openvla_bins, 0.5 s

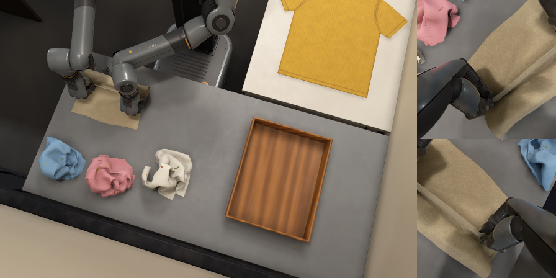R -459 -206 1210, 10 -28 96, -19 94 29, 0, tips 15 39 123, 24 49 125, 6 50 126, -13 48 121. L -281 -148 1194, 18 -24 95, 33 -90 -29, 0, tips 15 -33 122, 23 -43 122, 6 -46 124, -13 -48 121. Base. Camera 1165, 0 -20 -98

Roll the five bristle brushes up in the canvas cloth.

127 130 125 131 128 128 75 126 97 136 130 156 134 128 151 131 126 143 127 128 129 125 130 129 128 72 126 149 135 131 100 134 128 106 131 127 113 128 128 128 128
